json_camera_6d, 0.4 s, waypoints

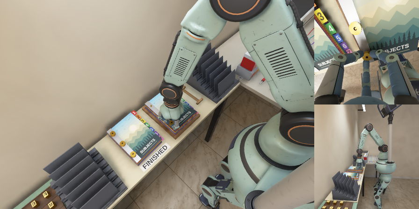R 64 77 828, 5 56 82, 99 6 -11, 18, tips 0 -17 146, 15 9 146, -16 8 147. Base. Camera 803, -6 -57 -82
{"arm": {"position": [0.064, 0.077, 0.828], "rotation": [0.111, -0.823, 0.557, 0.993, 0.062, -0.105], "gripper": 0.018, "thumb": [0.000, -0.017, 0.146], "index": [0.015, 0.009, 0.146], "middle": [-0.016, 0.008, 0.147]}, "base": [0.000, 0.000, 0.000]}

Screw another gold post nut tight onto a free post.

{"arm": {"position": [0.064, 0.076, 0.827], "rotation": [-0.286, -0.780, 0.556, 0.956, -0.268, 0.116], "gripper": 0.004, "thumb": [0.000, -0.015, 0.145], "index": [0.013, 0.008, 0.145], "middle": [-0.013, 0.006, 0.146]}, "base": [0.000, 0.000, 0.000]}
